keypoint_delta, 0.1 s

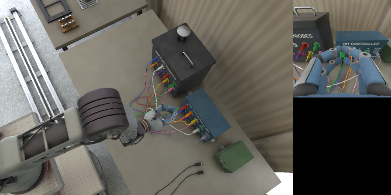R 121 964 262, 80 34 50, 53 -1 -85, 0, tips 19 -7 145, 18 5 144, -18 10 146, -18 -8 146. Base. Camera 1175, 0 95 32, 100 0 0

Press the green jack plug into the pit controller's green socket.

R535500462502500498502500497t500506498i500492497m500488495r500512495 B500500500
